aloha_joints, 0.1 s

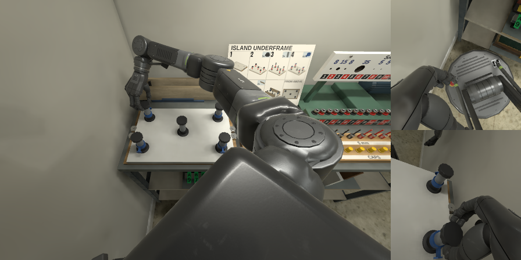R joints 75 35 -69 52 110 -92 -91, 539 -241 947, 0 1 -100, -28 96 1, 41, tips 15 18 125, 23 74 126, 6 74 126, -10 40 66, -22 39 60. L joints -35 10 -4 140 22 -102 28, 101 145 789, -61 -35 -71, -75 -2 66, 96, tips 15 12 123, 21 -106 124, 4 -106 125, -13 -107 122, -28 -104 102. Torso joints 335. Base. Head -46 54. Camera 48 -53 1417, 40 -42 -81, -72 -69 1
[-0.604, 0.179, -0.071, 2.440, 0.387, -1.778, 0.497, 1.00, 0.015, 0.012, 0.123, 0.021, -0.106, 0.124, 0.004, -0.106, 0.125, -0.013, -0.107, 0.122, -0.028, -0.104, 0.102, 1.304, 0.606, -1.209, 0.902, 1.918, -1.598, -1.591, 0.43, 0.015, 0.018, 0.125, 0.023, 0.074, 0.126, 0.006, 0.074, 0.126, -0.010, 0.040, 0.066, -0.022, 0.039, 0.060, 0.335, 0.000, 0.000, 0.000, -0.803, 0.942]

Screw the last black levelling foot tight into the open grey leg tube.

[-0.604, 0.179, -0.072, 2.441, 0.386, -1.778, 0.497, 1.00, 0.015, 0.012, 0.123, 0.021, -0.106, 0.124, 0.004, -0.106, 0.125, -0.013, -0.107, 0.122, -0.028, -0.104, 0.102, 1.270, 0.675, -1.188, 1.024, 1.907, -1.478, -1.403, 0.26, 0.015, 0.020, 0.124, 0.023, 0.070, 0.125, 0.006, 0.070, 0.125, -0.010, 0.040, 0.066, -0.021, 0.039, 0.059, 0.335, 0.000, 0.000, 0.000, -0.801, 0.939]
